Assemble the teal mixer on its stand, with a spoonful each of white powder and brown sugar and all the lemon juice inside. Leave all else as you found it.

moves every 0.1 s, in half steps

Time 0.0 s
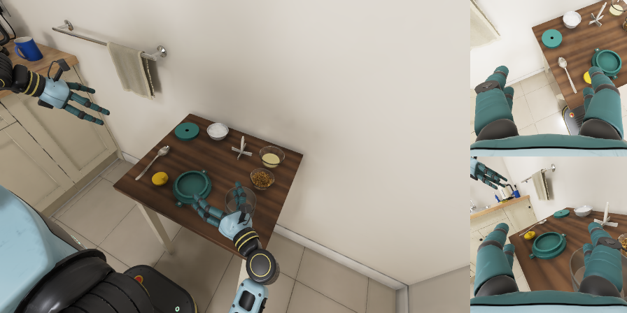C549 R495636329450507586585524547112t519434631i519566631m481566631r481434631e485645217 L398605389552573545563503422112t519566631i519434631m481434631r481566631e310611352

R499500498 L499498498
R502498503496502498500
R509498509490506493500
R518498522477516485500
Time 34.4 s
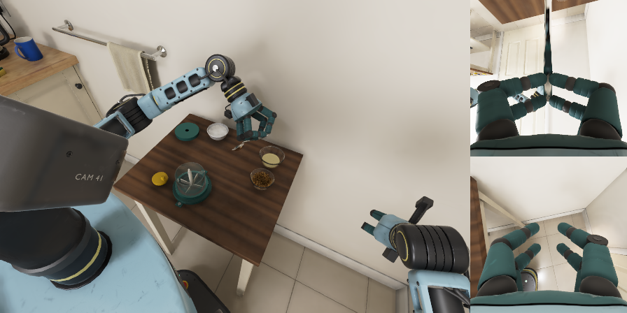C549 R599628302537581546578500437025t519479631i519521631m481521631r481479631e565607205 L527606357557565449567500574002t519508609i519490609m481490609r481509609e428606378

L490496524
L487500536
L484504550
L481510563
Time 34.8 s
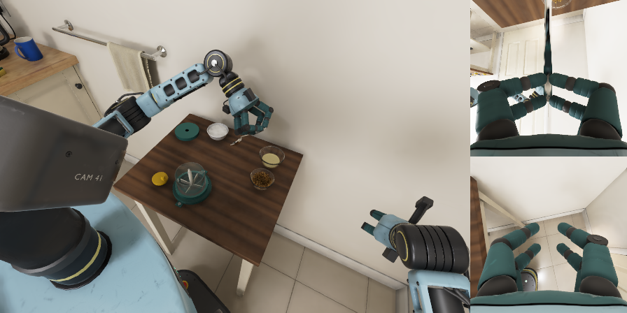C549 R599628302537581546578500437025t519479631i519521631m481521631r481479631e565607205 L525606364557564449567500574002t519508609i519490609m481490609r481509609e427606378

L477516578
L474524587
L473530590
L473536590
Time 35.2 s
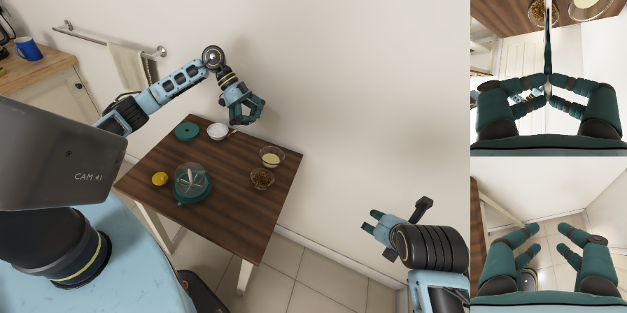C549 R599628302537581546578500437025t519479631i519521631m481521631r481479631e565607205 L521611380557564448567500574002t519508609i519490609m481490609r481509609e426606378

L475540589
L475542589
L476542581
L479540571
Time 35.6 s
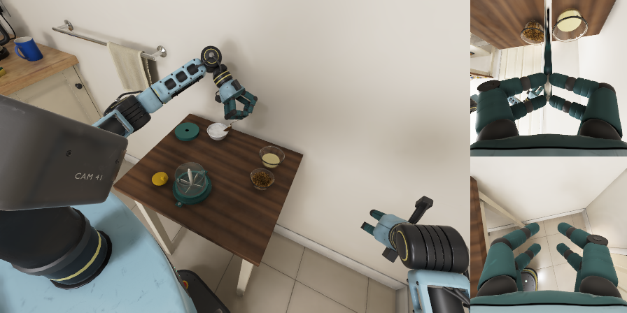C549 R599628302537581546578500437025t519479631i519521631m481521631r481479631e565607205 L517618395557564448567500574002t519508609i519490609m481490609r481509609e427605378

L483536559
L486530546
L490522531t500494495i500509493r500494497
L493514517
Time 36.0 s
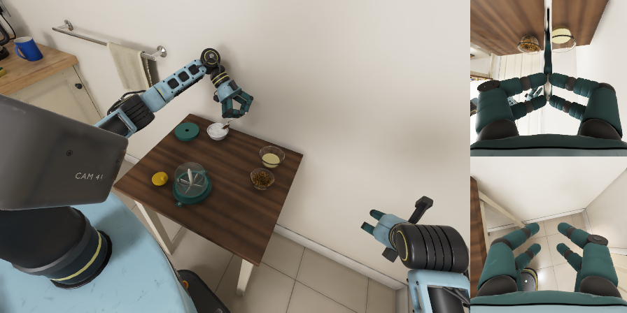C549 R599628302537581546578500437025t519479631i519521631m481521631r481479631e565607205 L515623403557564448567500574001t519508609i519490609m481490609r481509609e430604378

L496506508
hold
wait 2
L497502500500502500500
L497506500498502501500
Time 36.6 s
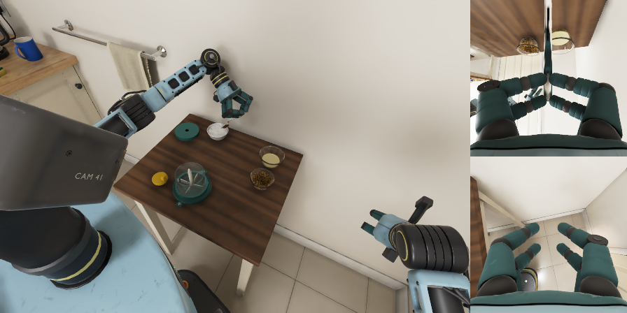C549 R599628302537581546578500437025t519479631i519521631m481521631r481479631e565607205 L515624404557564449567500574001t519508609i519490609m481490609r481509609e431603378

L497514500497504502500
L496522498495506503500
L496530498
L496534498498506504500
